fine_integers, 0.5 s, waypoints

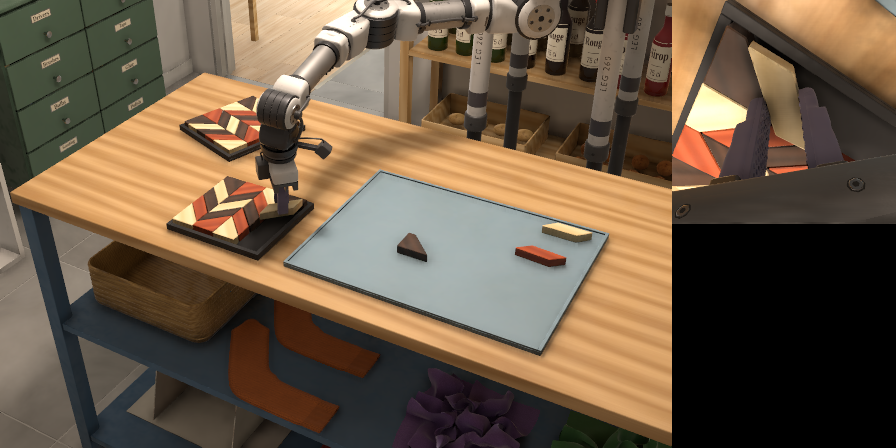R 845 -263 47, -10 -11 -99, 69 71 -15, 23. Base. Camera 2051 609 1009, -70 -43 -56, -51 86 -2
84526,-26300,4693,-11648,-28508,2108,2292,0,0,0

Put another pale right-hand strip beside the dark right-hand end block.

84398,-26328,3609,-11650,-28513,2107,1316,0,-3,0
